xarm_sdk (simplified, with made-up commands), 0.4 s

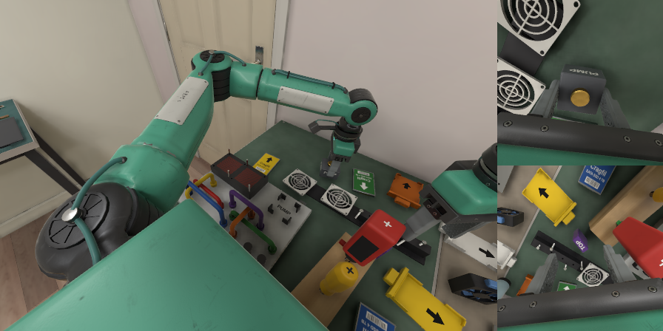R 405 -69 195, 0 0 -100, -72 70 0, 65. L 606 142 43, -1 0 -100, 90 43 0, 55. Base. Camera 115 55 475, 51 48 -71, 68 -73 0
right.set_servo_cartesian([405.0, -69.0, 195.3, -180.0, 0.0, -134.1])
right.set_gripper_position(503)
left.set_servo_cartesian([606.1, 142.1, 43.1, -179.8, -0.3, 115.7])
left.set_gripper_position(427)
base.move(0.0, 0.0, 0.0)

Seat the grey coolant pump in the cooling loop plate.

right.set_servo_cartesian([448.7, -81.4, 206.8, -179.1, 1.1, -140.1])
left.set_servo_cartesian([569.8, 145.7, 83.4, -179.8, -0.3, 111.9])
left.set_gripper_position(278)
base.move(-0.1, 0.1, 0.0)
